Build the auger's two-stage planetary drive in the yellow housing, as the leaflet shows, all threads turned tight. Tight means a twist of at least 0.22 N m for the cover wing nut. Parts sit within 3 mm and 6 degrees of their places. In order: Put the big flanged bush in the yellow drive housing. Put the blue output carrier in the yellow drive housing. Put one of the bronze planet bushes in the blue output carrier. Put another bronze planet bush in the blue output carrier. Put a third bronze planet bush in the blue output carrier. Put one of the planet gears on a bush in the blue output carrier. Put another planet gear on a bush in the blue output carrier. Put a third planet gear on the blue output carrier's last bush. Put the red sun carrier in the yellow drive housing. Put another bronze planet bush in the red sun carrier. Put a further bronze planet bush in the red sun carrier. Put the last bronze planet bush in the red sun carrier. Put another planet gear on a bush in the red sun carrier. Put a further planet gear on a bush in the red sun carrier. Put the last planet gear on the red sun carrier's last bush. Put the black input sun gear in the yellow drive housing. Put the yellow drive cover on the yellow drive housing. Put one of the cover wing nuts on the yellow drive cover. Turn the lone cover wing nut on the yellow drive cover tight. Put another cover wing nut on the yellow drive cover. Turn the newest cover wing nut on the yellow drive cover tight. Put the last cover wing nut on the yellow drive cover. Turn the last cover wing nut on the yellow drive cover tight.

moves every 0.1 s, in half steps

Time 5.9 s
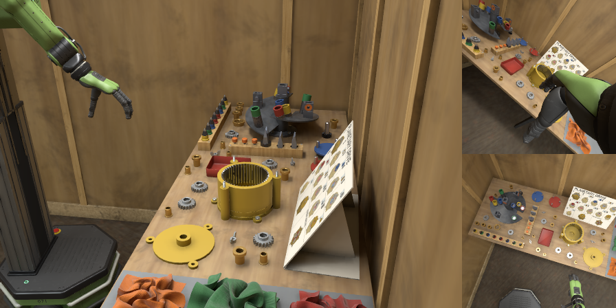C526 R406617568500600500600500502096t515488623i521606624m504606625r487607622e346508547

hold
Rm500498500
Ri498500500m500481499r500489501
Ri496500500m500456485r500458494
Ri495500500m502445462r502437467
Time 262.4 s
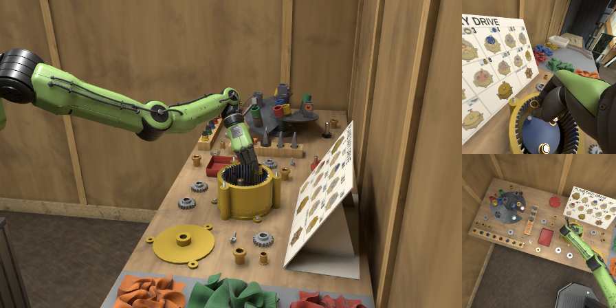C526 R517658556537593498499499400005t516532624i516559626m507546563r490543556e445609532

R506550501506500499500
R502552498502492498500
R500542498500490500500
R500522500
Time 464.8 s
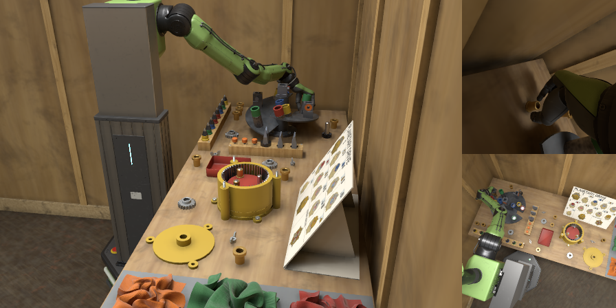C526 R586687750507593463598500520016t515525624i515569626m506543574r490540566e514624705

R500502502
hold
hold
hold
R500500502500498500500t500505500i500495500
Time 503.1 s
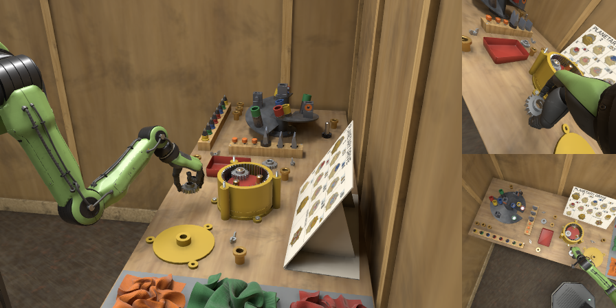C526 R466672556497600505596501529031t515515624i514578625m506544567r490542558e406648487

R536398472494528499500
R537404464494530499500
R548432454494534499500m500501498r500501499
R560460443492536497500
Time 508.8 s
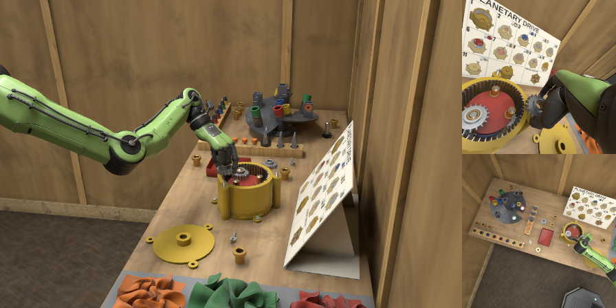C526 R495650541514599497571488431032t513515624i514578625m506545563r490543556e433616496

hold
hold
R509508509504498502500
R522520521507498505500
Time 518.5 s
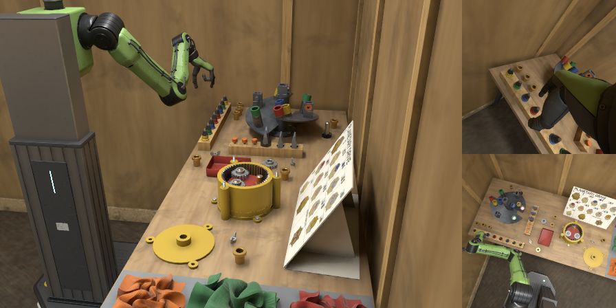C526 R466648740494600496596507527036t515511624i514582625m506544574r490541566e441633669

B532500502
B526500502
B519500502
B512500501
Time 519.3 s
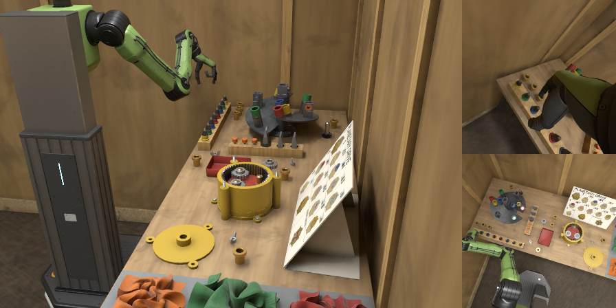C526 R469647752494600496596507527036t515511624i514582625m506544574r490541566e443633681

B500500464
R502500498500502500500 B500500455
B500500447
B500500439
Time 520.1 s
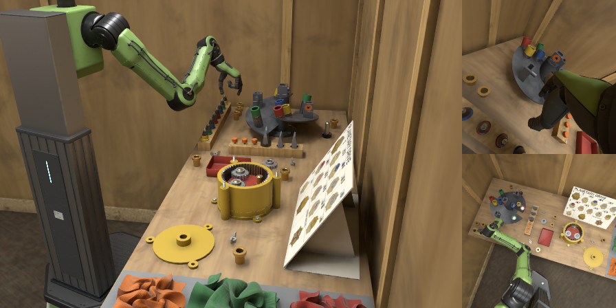C526 R498648706493600499599507493036t515511624i514582625m506544574r490541566e451633648

B500500418
B500500417
B500500419
B499500421
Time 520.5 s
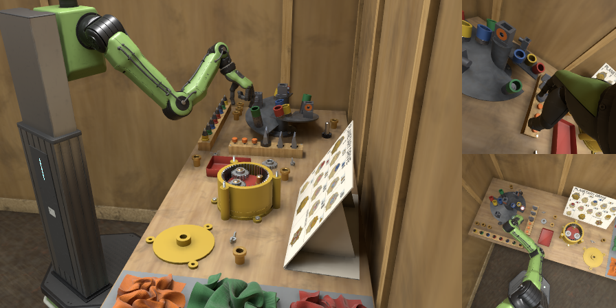C526 R509648669493600501595507469036t515511624i514582625m506544574r490541566e449633624

B499500425
R498498498 B500500430
B500500437
R500500500 B500500445
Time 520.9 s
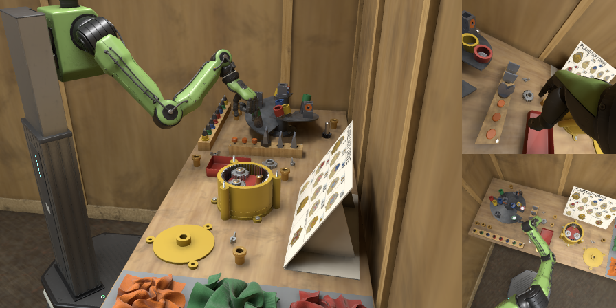C526 R511647635493600502586507450036t515511624i514582625m506544574r490541566e443633604

R500500502 B500500453
B500500462
B500500472
B500500483
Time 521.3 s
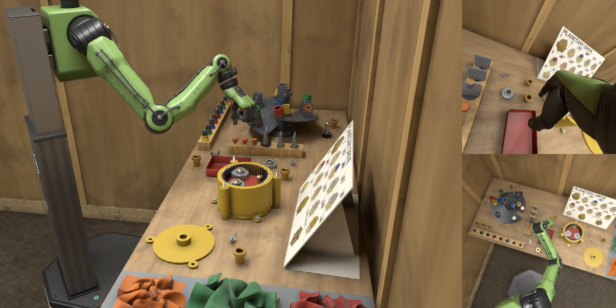C526 R509647617493600503580507440036t515511624i514582625m506544574r490541566e438633594

R501500504
hold
hold
hold
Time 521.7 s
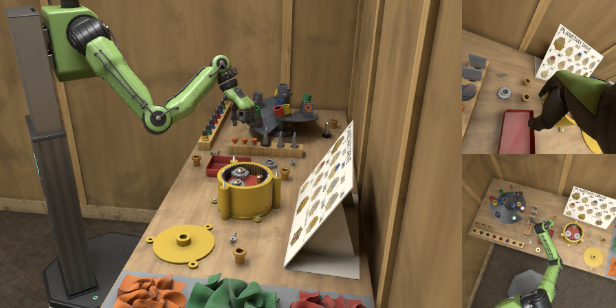C526 R509648615493600503579507439036t515511624i514582625m506544574r490541566e437633593

R498500498
hold
hold
hold
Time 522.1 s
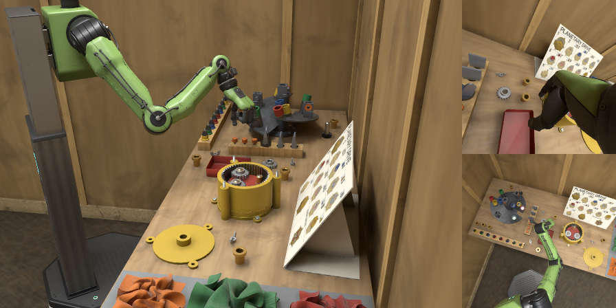C526 R509648615493600503579507439036t515511624i514582625m506544574r490541566e437633593

R512510502502500498500t500493500i500507500
R526522503503498494500
R540538503505498491500
R550550504508498487500
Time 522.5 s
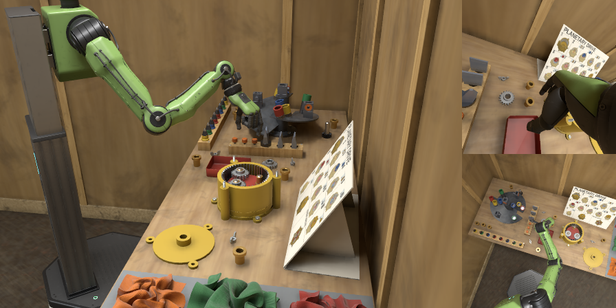C526 R515653616498600506580505440046t515505624i514589625m506544574r490541566e437633593

R556560505510498485500
R556566505510498485500
R550564502510498485500
R540556501510498485500
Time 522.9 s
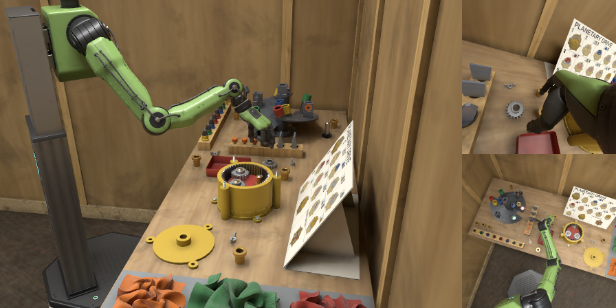C526 R527666617507599514581502442046t515505624i514589625m506544574r490541566e436635595

R528542502507498489500
R516530500505498493500
R508514499
hold
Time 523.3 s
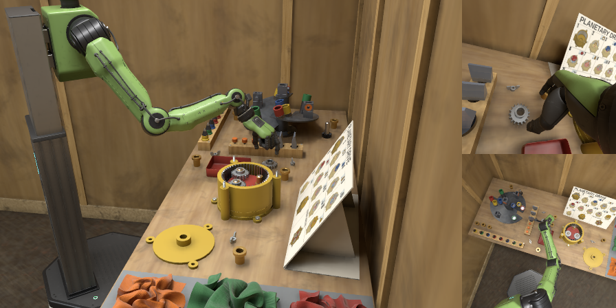C526 R530672617512598517582500443046t515505624i514589625m506544574r490541566e435635595

hold
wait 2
R503512506500496500500
R508528515500490500500
R513544522500486500500
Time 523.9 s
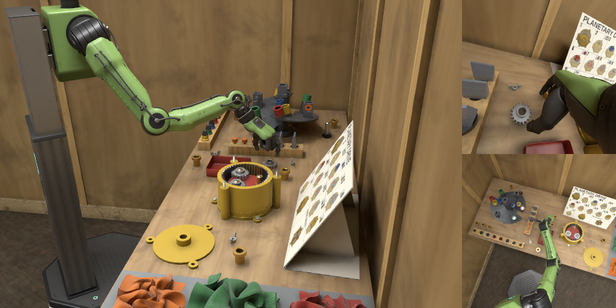C526 R531674618511598517584500446046t515505624i514589625m506544574r490541566e435636597

R515552526500484500500
R513550522500486500500
R508540515500490498500
R503532506500494498500
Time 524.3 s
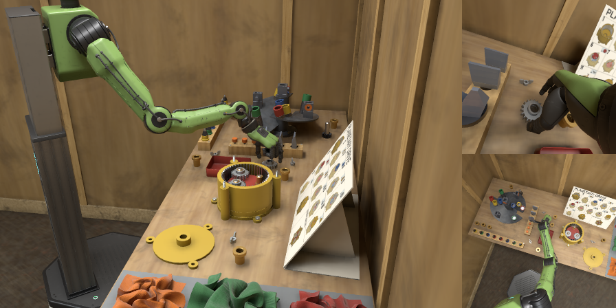C526 R533685623509598518589500454046t515505624i514589625m506544574r490541566e436636601

R500526502
R500524500500498500500
R500522502500498500500
R500514502
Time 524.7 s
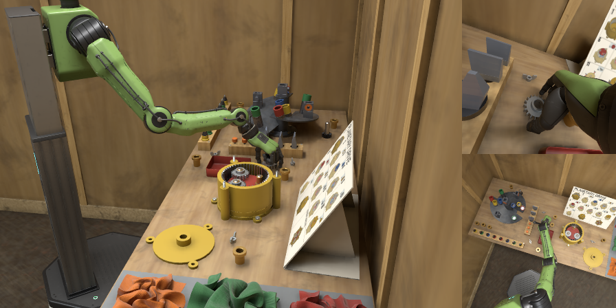C526 R533690623509598519590500456046t515505624i514589625m506544574r490541566e436636603

R500504500
Ri501500500
Rt501500500
Rt501506500i501496500
Ri500495500
Ri500495500
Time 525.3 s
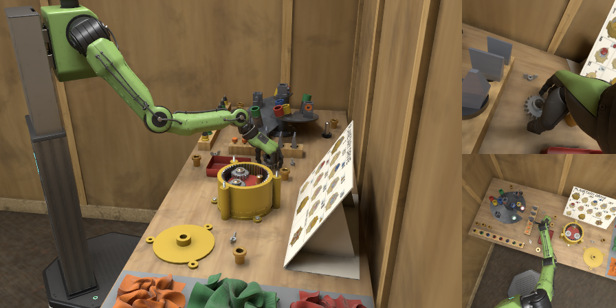C526 R533690624509598519590500456044t514506624i515587625m506544574r490541566e436636603

Rt501506500i500495500
Ri500495500
Rt500505500i500495500
Rt500505500i500495500
Ri500495500
Rt500504500i500499500
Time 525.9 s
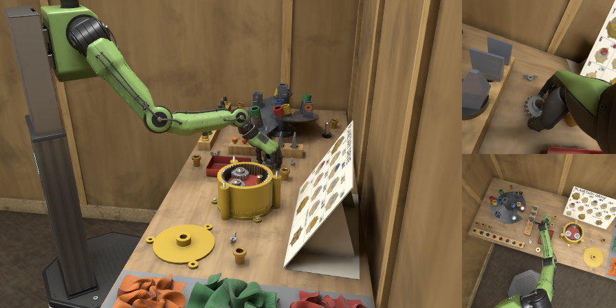C526 R534690624509598519590500456036t515511624i515581625m506544574r490541566e436636603

Ri500496500
Rt500513499i501487499m500500498r500500498
Rt501522497i502478496m500500497r500500497
R498500498t501525496i502476495m500500497
R498484500500502500500t501526495i502475494m500500497r500500497
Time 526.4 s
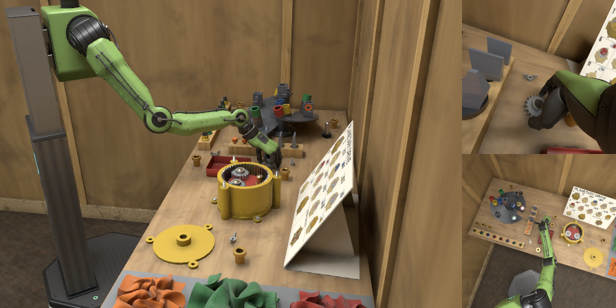C526 R533690623509598519590500456032t516514624i515577625m506544571r490541564e436636603

R501462496500506500500t501526495m500500497r500500497
R504438486500512502500i503476495m500500497
R502424472499520504500m500500497r500501497
R501422458499528506500
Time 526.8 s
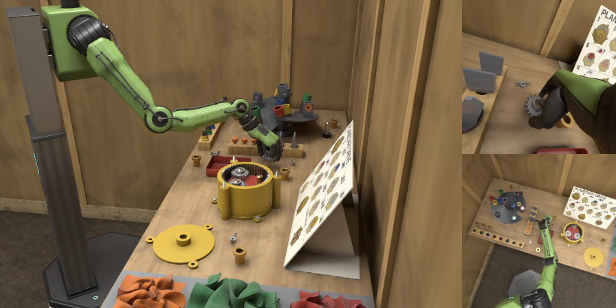C526 R534679620509598518586501449031t515514624i514578625m507544568r490541560e437635600

R498428449501532506500m500500497r500501497
R497442443499534506500
R493454441499534508500m500500497r500501498
R491464440499534506500
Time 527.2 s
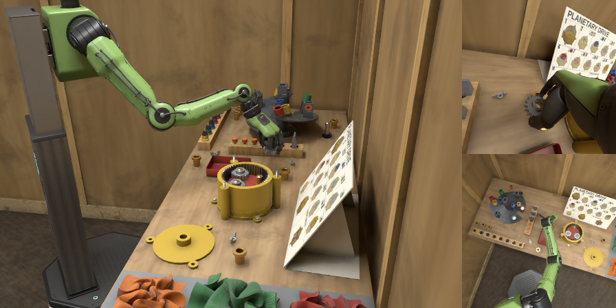C526 R533667609508598515571505429031t515514624i515578625m507544565r490542557e441630595

R490470438499534506500
R486476436497534506500m500501499r500501499
R486474436498534504500
R486472438498534502500
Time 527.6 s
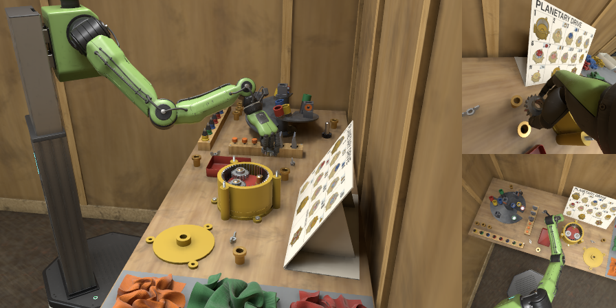C526 R531662595509599512550506414032t515515624i515578625m507545563r490543556e443626590

R485472442498534502500
R483472445498532502500
R484474454498528502500
R486480464498522502500
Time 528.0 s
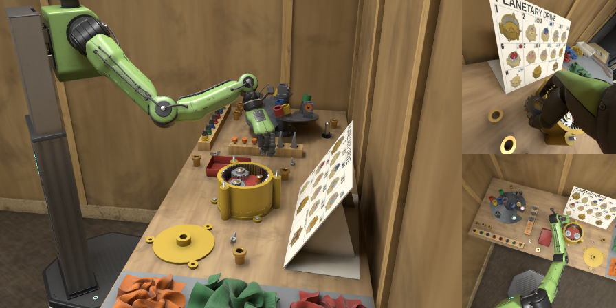C526 R528656584510599509529505404032t515515624i515578625m507545563r490543556e445623585

R491486475498514502500
R494492487
R496496498500502500500
hold
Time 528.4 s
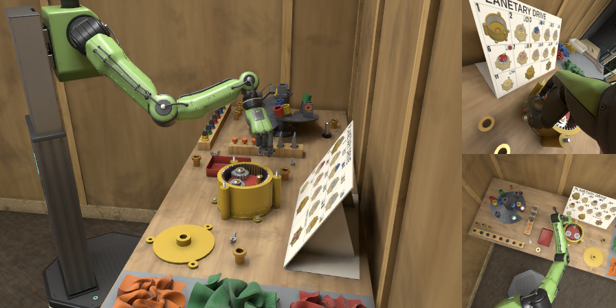C526 R527655580510599507523505403032t515515624i515578625m507545563r490543556e445621584

R500498502500500500500
B499500501
B490500510
B475499526
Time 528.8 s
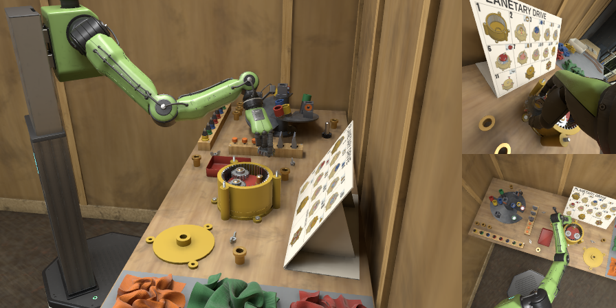C526 R527655581510599507523505403032t515515624i515578625m507545563r490543556e445621584

B461499542
R490492501 B456498547
B461499541
B475499527
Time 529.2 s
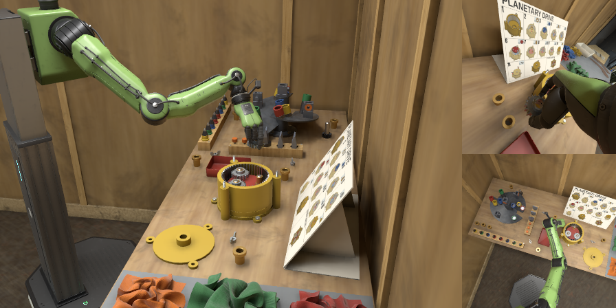C526 R517654595509599509535505407032t515514624i515578625m507545563r490543556e437622588

R508504501
R508504501
hold
hold
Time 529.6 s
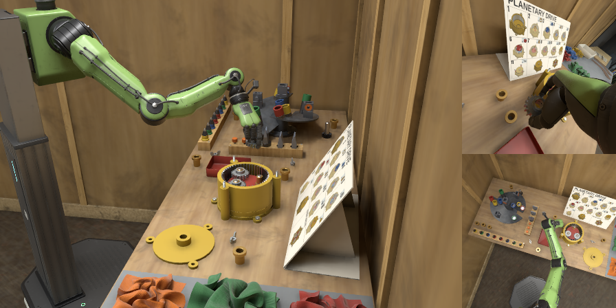C526 R518655597508599508537504407032t515515624i515578625m507545563r490543556e436621588

hold
R498496500
hold
hold
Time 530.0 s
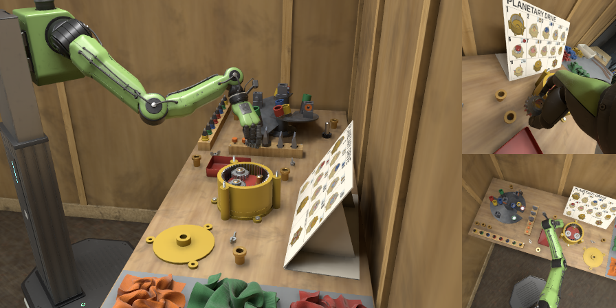C526 R517655597509599508537505407032t515515624i515578625m507545563r490543556e436621588

hold
hold
R496498487498506500500
R493498475498514500500
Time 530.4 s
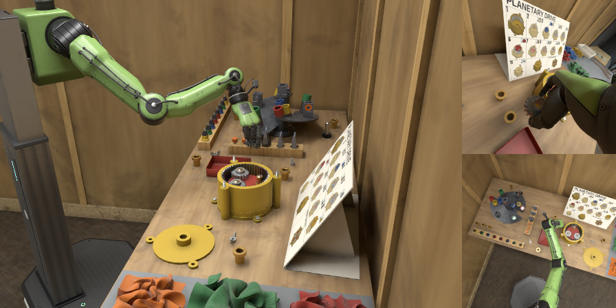C526 R517655596509599508535504407032t515515624i515578625m507545563r490543556e436621588

R491498459496522499500
R489498446494526497500
R484496437494530497500
R482494435492534497500
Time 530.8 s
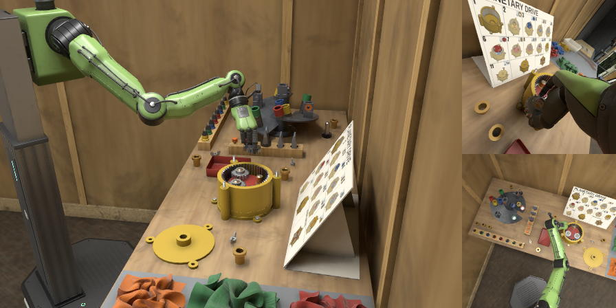C526 R515655585511599503518501402032t515515624i515578625m507545563r490543556e436620583

R482490435493534495500
R482490435491534495500
R478488435491534495500
R478486437491534495500
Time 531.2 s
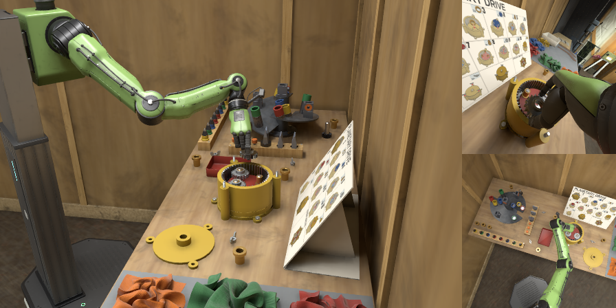C526 R512653571514599493492495400032t515515624i515578625m507545563r490543556e436617578

R479484443491530495500
R480486449491528495500
R485488462493520495500
R489490474495514495500
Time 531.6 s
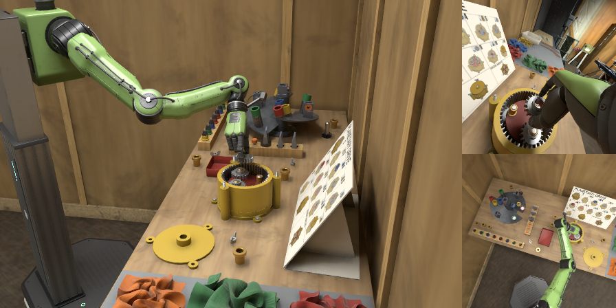C526 R508651560516597484473489404032t515514624i515578625m507545563r490543556e436614574

R494494487
R496498498498502500500
hold
hold
hold
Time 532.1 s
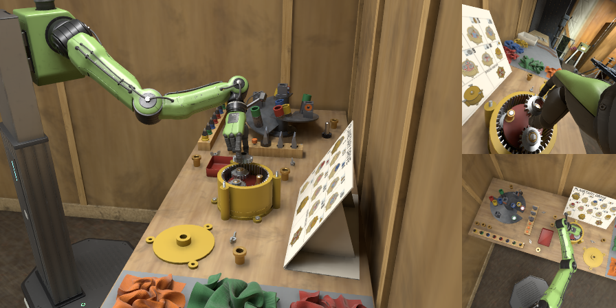C526 R508650558516597482470488405032t515514624i515578625m507545563r490543556e435614574

R512508498504498499500
R529520494507498495500
R545532492511494491500
R551538492513492492500
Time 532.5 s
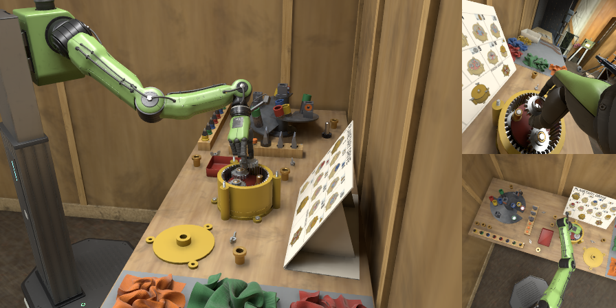C526 R513655557520597488471494404032t515515624i515578625m507545563r490543556e437613576

R539536493511492493500
R523528497507494495500
R510516499
R502502500500498498500
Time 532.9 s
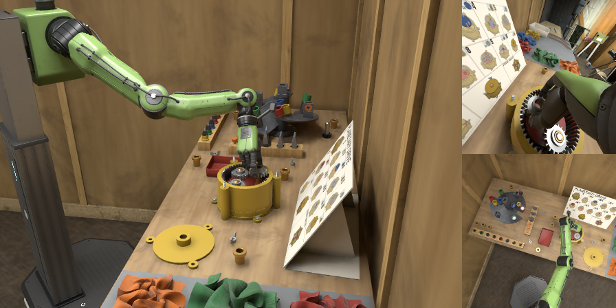C526 R519661556523597494475500403032t515515624i515578625m507545563r490543556e440612580

hold
hold
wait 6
R498500500
R498502500500498500500
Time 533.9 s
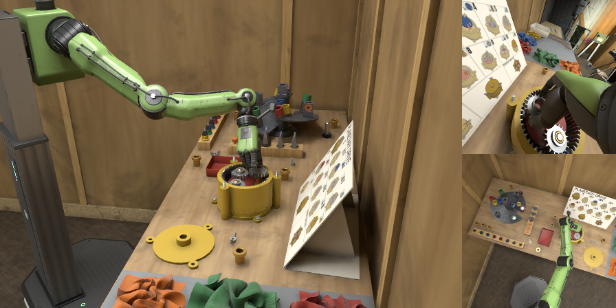C526 R519661556524597494476500403032t515515624i515578625m507545563r490543556e439612579

R500504502
R500504502500496500500
R500504500
R500504500500498500500
